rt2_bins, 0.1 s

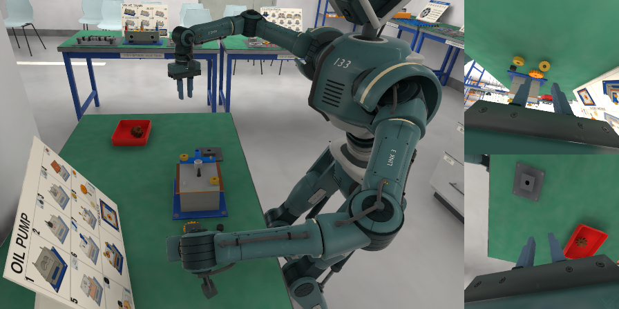R 514 -312 204, 0 0 -100, 88 47 0, 27. L 528 291 72, 4 -73 -68, 100 5 1, 40. Base. Camera 544 818 638, -16 -84 -52, -99 16 4

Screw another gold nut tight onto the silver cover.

0 128 128 128 128 128 128 193 128 128 121 128 129 128 162 128 128 128
